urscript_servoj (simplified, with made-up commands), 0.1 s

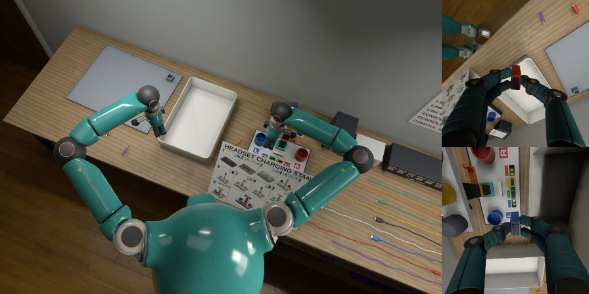R joints 109 91 -89 118 -75 83 78, 405 -313 217, -1 -1 -100, -87 49 1, 11, tips 0 -14 145, 12 14 146, -12 15 146. L joints 114 60 -77 98 -72 93 83, 477 139 285, 0 -1 -100, 94 35 0, 11, tips 0 15 145, 12 -13 147, -12 -13 147. Torso joints 457. Base. Camera -165 42 1492, 40 -11 -91, -13 -99 6
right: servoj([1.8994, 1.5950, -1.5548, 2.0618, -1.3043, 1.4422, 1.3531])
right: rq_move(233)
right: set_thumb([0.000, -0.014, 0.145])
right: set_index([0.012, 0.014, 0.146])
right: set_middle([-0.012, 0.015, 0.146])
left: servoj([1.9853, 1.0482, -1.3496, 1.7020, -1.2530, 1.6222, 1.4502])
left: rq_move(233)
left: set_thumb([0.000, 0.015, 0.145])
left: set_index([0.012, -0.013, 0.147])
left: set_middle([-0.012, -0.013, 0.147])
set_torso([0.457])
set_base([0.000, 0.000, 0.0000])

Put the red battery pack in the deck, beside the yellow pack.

right: servoj([1.7986, 1.5700, -1.5860, 2.0661, -1.3788, 1.3384, 1.3655])
right: rq_move(255)
right: set_thumb([0.000, -0.002, 0.140])
right: set_index([0.012, 0.003, 0.143])
right: set_middle([-0.012, 0.005, 0.142])
left: rq_move(255)
left: set_thumb([0.000, 0.001, 0.140])
left: set_index([0.012, -0.003, 0.143])
left: set_middle([-0.012, -0.004, 0.143])
